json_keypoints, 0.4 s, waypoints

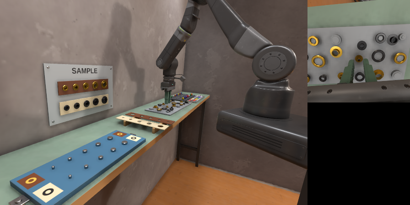R 550 89 44, 0 0 -100, -52 85 0, 20. Base. Camera -217 654 244, 83 -51 -22, -51 -86 5
{"arm": {"points": [549.9, 89.7, 164.1, 560.2, 72.3, 44.1, 539.2, 106.6, 44.0]}, "base": [0.0, 0.0, 0.000]}

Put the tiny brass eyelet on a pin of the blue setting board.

{"arm": {"points": [549.8, 89.9, 145.1, 560.3, 72.6, 25.2, 539.3, 106.9, 25.1]}, "base": [0.1, -0.2, 0.000]}
